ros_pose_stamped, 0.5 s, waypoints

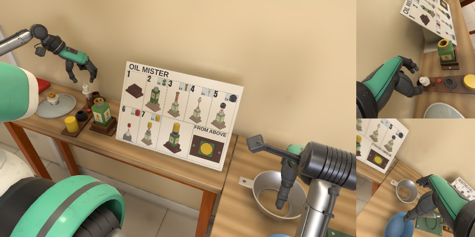R 352 -510 246, 0 0 -100, 100 0 0, 96, tips 15 -12 123, 21 106 124, 4 106 125, -13 107 122, -28 104 102. L 560 266 155, 0 0 -100, -58 81 0, 46, tips 15 -16 124, 24 -78 125, 6 -77 125, -10 -41 66, -22 -39 59. Base. Camera -27 -414 705, 67 30 -68, 43 -90 3
right_pose: {position: {x: 0.3524, y: -0.5100, z: 0.2457}, orientation: {x: -0.707, y: -0.707, z: 0.000, w: 0.000}}
right_gripper: {position: 0.0960}
right_thumb: {thumb_x: 0.0149, thumb_y: -0.0120, thumb_z: 0.1231}
right_index: {index_x: 0.0211, index_y: 0.1056, index_z: 0.1242}
right_middle: {middle_x: 0.0039, middle_y: 0.1063, middle_z: 0.1253}
right_ring: {ring_x: -0.0126, ring_y: 0.1067, ring_z: 0.1216}
right_little: {little_x: -0.0282, little_y: 0.1043, little_z: 0.1022}
left_pose: {position: {x: 0.5597, y: 0.2663, z: 0.1550}, orientation: {x: 0.307, y: -0.952, z: 0.002, w: 0.000}}
left_gripper: {position: 0.0463}
left_thumb: {thumb_x: 0.0149, thumb_y: -0.0162, thumb_z: 0.1242}
left_index: {index_x: 0.0236, index_y: -0.0776, index_z: 0.1250}
left_middle: {middle_x: 0.0059, middle_y: -0.0774, middle_z: 0.1251}
left_ring: {ring_x: -0.0096, ring_y: -0.0406, ring_z: 0.0656}
left_little: {little_x: -0.0216, little_y: -0.0389, little_z: 0.0591}
base: {forward: 0.0000, left: 0.0000, turn_left: 0.000}

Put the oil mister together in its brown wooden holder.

right_pose: {position: {x: 0.3525, y: -0.5102, z: 0.2455}, orientation: {x: -0.707, y: -0.707, z: 0.000, w: 0.000}}
left_pose: {position: {x: 0.5598, y: 0.2659, z: 0.1194}, orientation: {x: 0.307, y: -0.952, z: 0.002, w: 0.001}}
left_gripper: {position: 0.0299}
left_thumb: {thumb_x: 0.0150, thumb_y: -0.0243, thumb_z: 0.1243}
left_index: {index_x: 0.0236, index_y: -0.0693, index_z: 0.1250}
left_middle: {middle_x: 0.0058, middle_y: -0.0672, middle_z: 0.1251}
left_ring: {ring_x: -0.0097, ring_y: -0.0406, ring_z: 0.0654}
left_little: {little_x: -0.0215, little_y: -0.0390, little_z: 0.0592}
base: {forward: 0.0000, left: -0.0001, turn_left: 0.000}
